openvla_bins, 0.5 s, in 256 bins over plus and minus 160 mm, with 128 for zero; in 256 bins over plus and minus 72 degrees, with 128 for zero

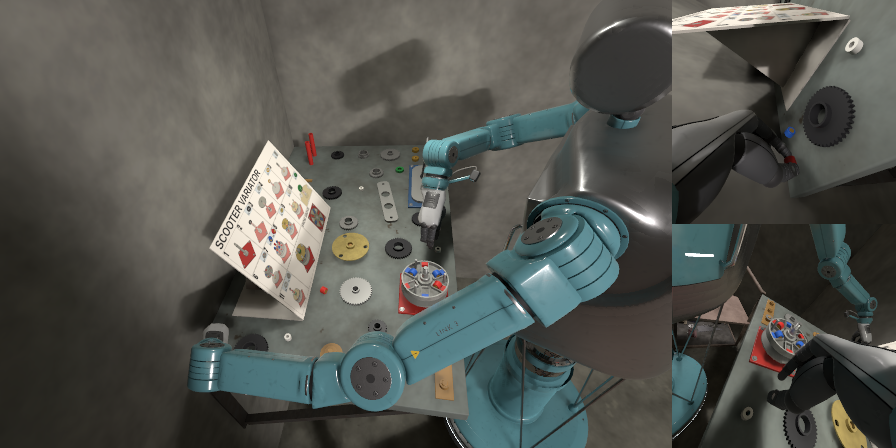R 255 42 907, 19 75 63, -51 62 -59, 10, tips 15 29 125, 15 65 126, 6 43 74. L -277 302 786, -32 70 64, 16 71 -69, 2, tips 16 -34 124, 16 -59 125, 7 -44 66. Base. Camera 757, -12 -72 -69

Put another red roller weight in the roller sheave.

128 128 128 128 128 128 26 128 128 128 128 128 128 128 128 128 152 64 83 129 140 136 0 128 128 128 128 128 128 128 128 126 128 128 128
